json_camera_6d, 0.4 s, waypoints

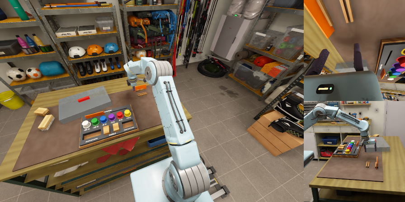R -144 -95 891, -4 62 78, 34 74 -58, 68. Base. Camera 672, 0 -70 -71
{"arm": {"position": [-0.144, -0.095, 0.891], "rotation": [0.938, -0.246, 0.242, 0.343, 0.741, -0.577], "gripper": 0.068}, "base": [0.000, 0.000, 0.000]}

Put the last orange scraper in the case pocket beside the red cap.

{"arm": {"position": [-0.053, -0.143, 0.962], "rotation": [0.938, -0.245, 0.244, 0.341, 0.767, -0.544], "gripper": 0.068}, "base": [0.000, 0.000, 0.000]}
